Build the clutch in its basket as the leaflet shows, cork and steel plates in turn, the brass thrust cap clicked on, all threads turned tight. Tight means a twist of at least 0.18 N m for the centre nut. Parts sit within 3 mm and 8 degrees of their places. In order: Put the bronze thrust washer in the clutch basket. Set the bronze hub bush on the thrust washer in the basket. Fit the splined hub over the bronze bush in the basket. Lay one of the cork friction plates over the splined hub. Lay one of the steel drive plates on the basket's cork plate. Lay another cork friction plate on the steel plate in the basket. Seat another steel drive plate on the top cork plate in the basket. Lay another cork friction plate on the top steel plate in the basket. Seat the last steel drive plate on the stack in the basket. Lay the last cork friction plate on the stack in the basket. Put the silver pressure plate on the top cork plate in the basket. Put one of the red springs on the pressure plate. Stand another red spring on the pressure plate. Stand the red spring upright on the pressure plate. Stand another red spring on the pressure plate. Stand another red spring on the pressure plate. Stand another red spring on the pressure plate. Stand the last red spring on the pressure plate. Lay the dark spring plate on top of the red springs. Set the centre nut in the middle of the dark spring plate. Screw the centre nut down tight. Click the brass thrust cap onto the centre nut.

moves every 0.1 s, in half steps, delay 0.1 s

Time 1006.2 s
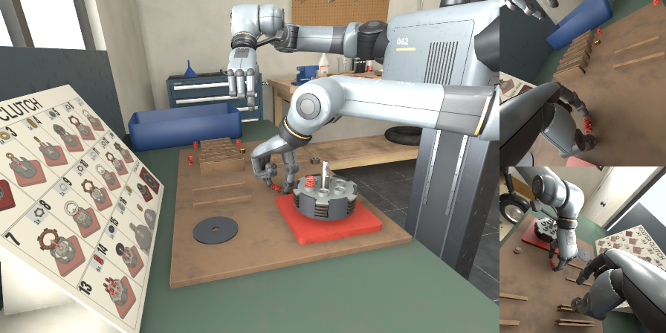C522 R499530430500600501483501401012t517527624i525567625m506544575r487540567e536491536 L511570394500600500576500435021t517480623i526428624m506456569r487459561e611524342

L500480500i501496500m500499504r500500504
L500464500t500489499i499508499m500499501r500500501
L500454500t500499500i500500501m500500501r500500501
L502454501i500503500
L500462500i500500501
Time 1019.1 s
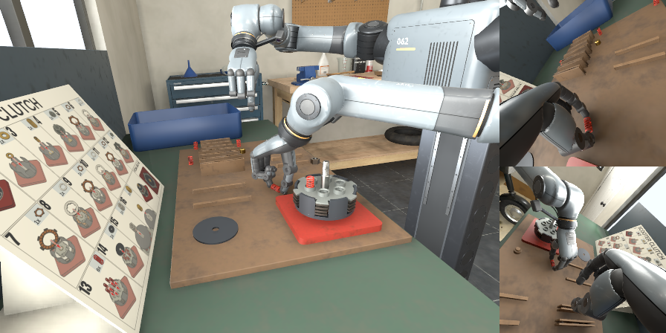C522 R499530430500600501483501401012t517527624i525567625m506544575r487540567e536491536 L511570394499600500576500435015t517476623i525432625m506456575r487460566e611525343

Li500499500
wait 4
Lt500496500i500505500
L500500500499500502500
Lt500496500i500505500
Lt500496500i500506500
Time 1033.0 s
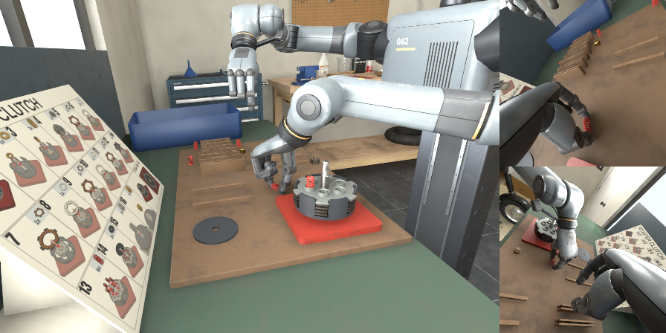C522 R499530430500600501483501401012t517527624i525567625m506544575r487540567e536491536 L511570394499600500576501435011t516473623i525436625m506455564r486458556e611526343

Lt501509500i501492500m500500506r500501505
Lt501508500m500500506r500500506
Lt500503500i500498500m500500506r500501506
L502496501m500500505r500501505
L502482501t500498500m500501504r500501504
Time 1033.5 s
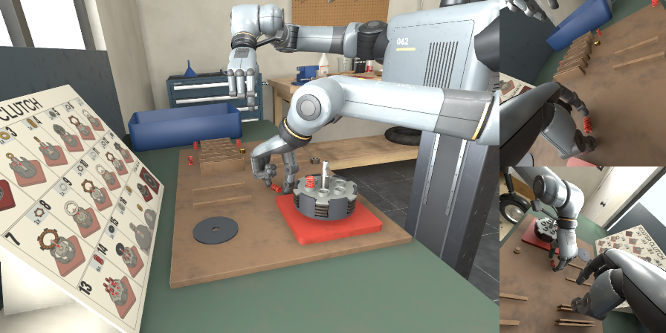C522 R499530430500600501483501401012t517527624i525567625m506544575r487540567e536491536 L511570394499600500576501435023t517482623i526428625m506456571r487459563e611526343

L500466500t500498500
L498454499m500500501
L500452500
L500460500
L500472500
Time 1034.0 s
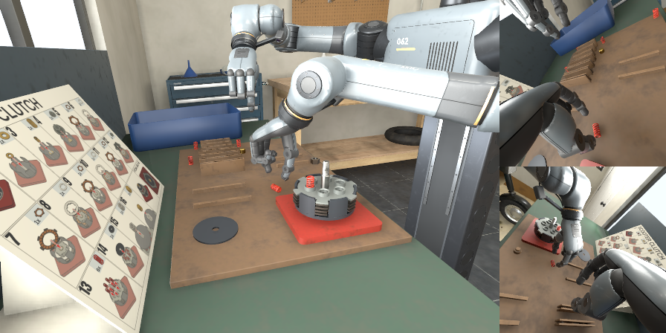C522 R499530430500600501483501401012t517527624i525567625m506544575r487540567e536491536 L511560394499600501576501435021t517480623i526428625m506456574r487459566e611523342

L500486500
L500496500
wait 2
Rt500499500
Rt500494501i501508502
Rt500481502i502521503
Rt500469500i503532500
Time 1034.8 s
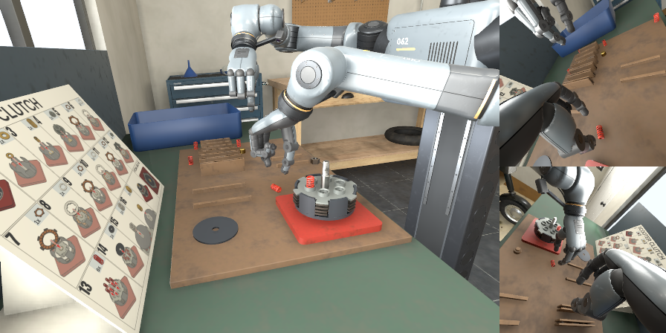C522 R499530430500600501483501401014t516525624i525568625m506544575r487540567e536491536 L511557394499600501576501435021t517480623i526428625m506456575r487459566e610522342

Rt501468497i503529497
Rt501478496i502518496
hold
hold
hold
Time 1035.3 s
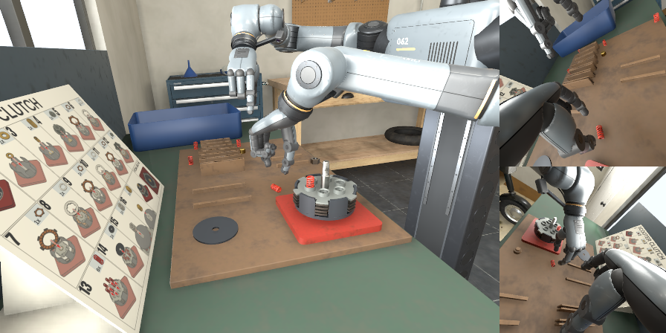C522 R499530430500600501483501401069t517489622i529604624m506544575r487540567e536491536 L511557394499600501576501435021t517480623i526428625m506456575r487459566e610522342

R503508492498508499500t500503501i500496501 L506476489
R505518484498516496500t499509501i499490501 L514450475500498500500
R511530473498526493500t500511501i499489501 L520422460
R515540461496536492500t500511500i499488497 L524404448
R518554451494546491500t500510497i499489492 L532404431498498499500
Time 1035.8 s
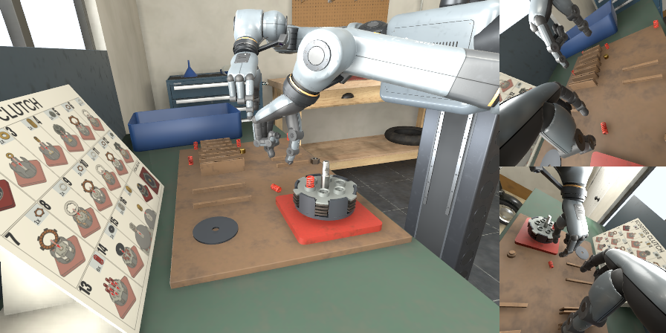C522 R500534426503600499472500404057t517496624i528596625m506544575r487540567e535492535 L513548389499600501576501435021t517479623i526428625m506456575r487459566e612518339

R520566440492556487500t500512490i499488487 L539420416500496497500
R524576433491564486500t500513485i499489487 L548450401501494498500
R524580428491568486500t500510487i499489491 L552478389501494498500e575472471
R525574431492566487500t500510493i499489497 L556494384498494499500
R522568439494560488500t500510498i499490500 L556496384498494499500
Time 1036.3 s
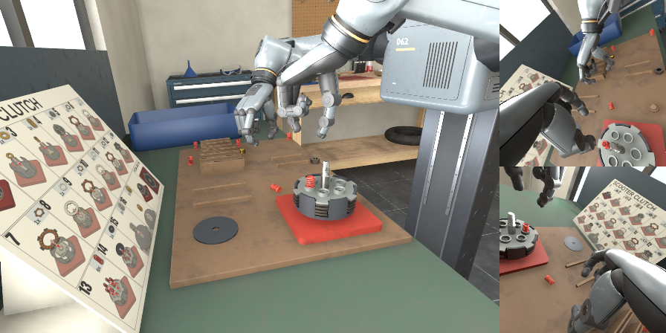C522 R506550412512599491432501427031t517513612i527578611m506544575r487540567e531504523 L523531369499600501578501438021t517479623i526428625m506456575r487459566e627508332

R518556451494548491500t500511499i500495500 L556498387500494497500
R513544462495538494500t500506500i500499499e500534450 L553500387
R509530474496528495500t500501499i499495498m500500499r500500499 L552500389500496500500
R507520485498516496500t500495500i500497500m500500501r500501500 L550500395500496500500
R503510492498508499500t500501500r500501500 L542500419500496497500
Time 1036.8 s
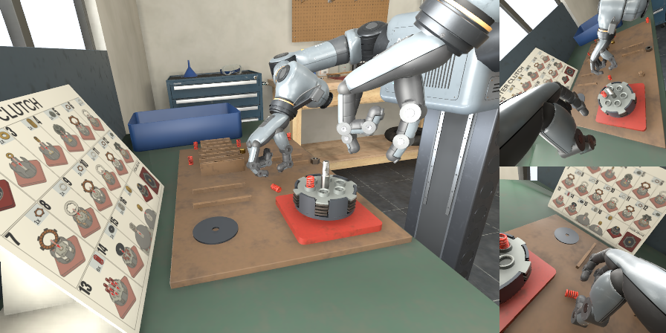C522 R511565397515597479406507466013t517526608i526567608m506544574r487540567e530516508 L540530335499600500582501442021t517479623i526428625m506456575r487459566e644503329

Rt500503500m500500501r500500501 L527498445
Rt500504500 L512498474
Rt500504498i499495498m500500499r500500499 L503500492
Rt501510496i499489495m500500497r500500497
Rt500501500i500501500m500501500r500500499
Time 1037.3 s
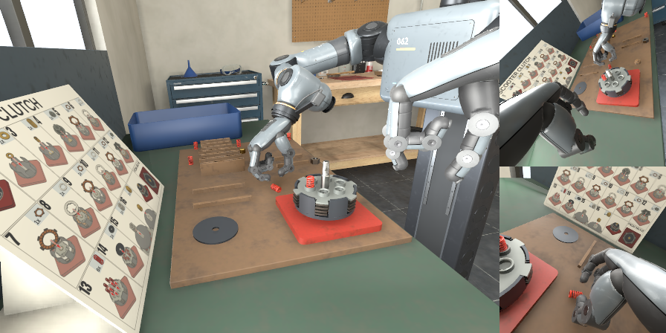C522 R511567396515596478405507470009t517527607i525563609m506544575r487540567e530517507 L547530322500600500583500444021t517479623i526428625m506456575r487459566e648502329

R500502500t500498502m500500501r500500501
R502512501500502500500
R502522501500504500500r500500501
R500526503500504500500
R500524503501504498500
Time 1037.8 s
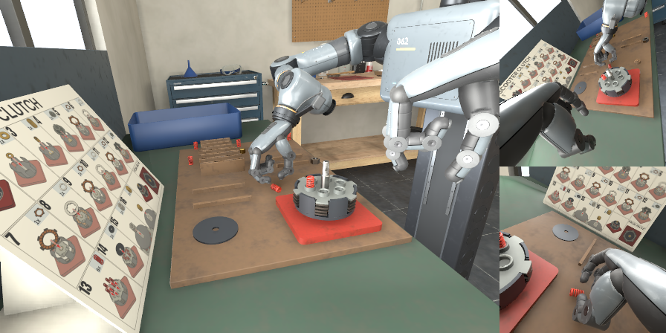C522 R512569396514596478405507471009t518529608i526564608m506544575r487541567e531519507 L547530322500600500583500444021t517479623i526428625m506456575r487459566e648502329

R502516501
hold
hold
hold
R500502500
R500506500499500502500
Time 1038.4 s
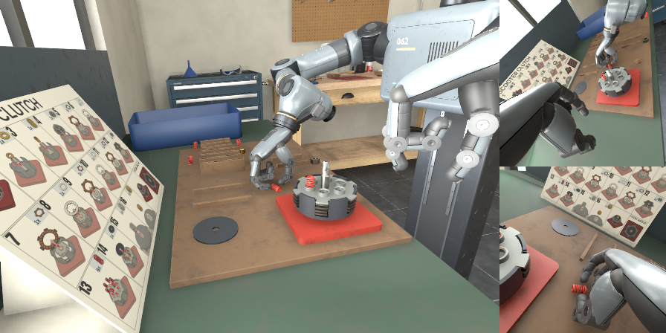C522 R512572397515596478404508473009t518528608i526564608m506544575r487540567e531520506 L547530322500600500583500444021t517479623i526428625m506456575r487459566e648502329

R500510500
R500510500
R500508500
R500500500
hold
R500500500i500500501
